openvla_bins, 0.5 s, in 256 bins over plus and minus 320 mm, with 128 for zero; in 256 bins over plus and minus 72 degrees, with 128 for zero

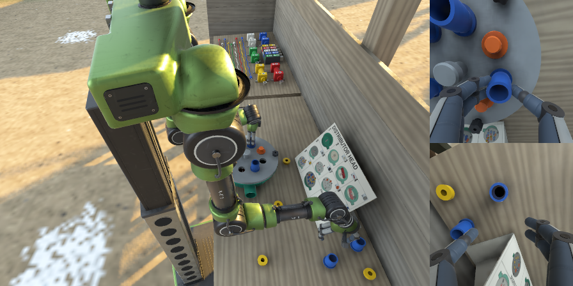R 472 371 919, 8 69 72, -97 -12 22, 79, tips 0 -49 145, 12 48 147, -12 48 147. L 202 -17 1285, 7 73 68, 24 -68 70, 29, tips 0 22 143, 12 -24 146, -12 -24 146. Base. Camera 1888, -7 -69 -72

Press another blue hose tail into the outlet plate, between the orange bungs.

128 128 128 128 128 128 161 128 128 128 128 128 128 128 128 128 128 129 129 128 128 128 27 128 127 127 128 128 128 128 128 128 128 128 128
